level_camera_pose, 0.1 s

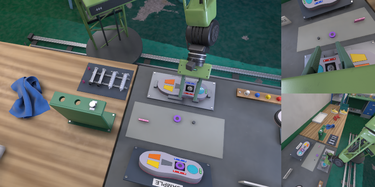R 143 665 296, -19 64 -75, -97 0 24, 45. Base. Camera 723, -5 90 43, 100 5 0
R536666324481564425403500524045 B500500500

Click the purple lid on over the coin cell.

R531666314481562424403500524039
